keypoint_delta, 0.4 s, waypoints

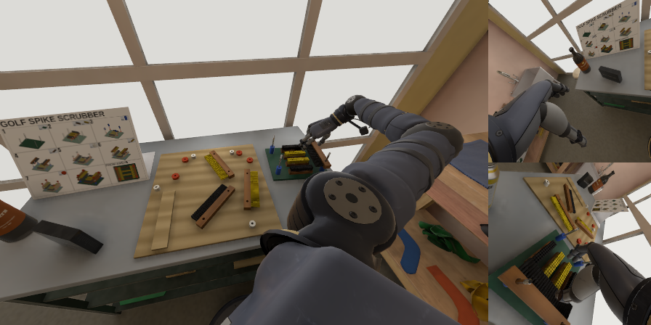R 307 472 593, -7 97 24, -95 0 -30, 72, tips 15 3 124, 24 90 125, 6 90 125, -10 41 60, -22 40 55. L -463 142 -108, 0 100 0, 79 0 -61, 96, tips 15 12 123, 21 -106 124, 4 -106 125, -13 -107 122, -28 -104 102. Base. Head -52 44. Camera 604, 0 70 71, 100 0 0

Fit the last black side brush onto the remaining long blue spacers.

R425470464463502520498502443t500500500i500500500m500500500r500500504l500500503 L500500501 B500500500
